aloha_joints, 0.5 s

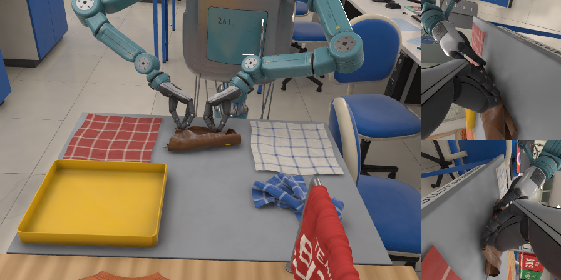R joints 60 61 -96 120 23 -15 -15, 410 -138 23, 60 13 -79, -10 99 8, 0, tips 11 44 123, 21 49 124, 4 56 125. L joints 73 23 -113 116 -1 -56 32, 404 -22 24, 61 5 -79, -11 99 -2, 0, tips 14 -40 124, 22 -54 126, 4 -55 124. Torso joints 309. Base. Camera 1446 62 685, -82 -8 -56, -13 99 5
[1.273, 0.400, -1.970, 2.032, -0.009, -0.969, 0.567, 0.00, 0.014, -0.040, 0.124, 0.022, -0.054, 0.126, 0.004, -0.055, 0.124, 1.047, 1.058, -1.681, 2.092, 0.403, -0.264, -0.256, 0.00, 0.011, 0.044, 0.123, 0.021, 0.049, 0.124, 0.004, 0.056, 0.125, 0.309, 0.000, 0.000, 0.000]

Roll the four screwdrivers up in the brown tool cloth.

[1.272, 0.416, -1.972, 2.048, -0.016, -0.971, 0.565, 0.31, 0.015, -0.024, 0.124, 0.021, -0.069, 0.125, 0.004, -0.069, 0.125, 1.055, 1.073, -1.691, 2.095, 0.410, -0.251, -0.262, 0.30, 0.015, 0.024, 0.125, 0.021, 0.068, 0.126, 0.004, 0.070, 0.126, 0.309, 0.000, 0.000, 0.000]
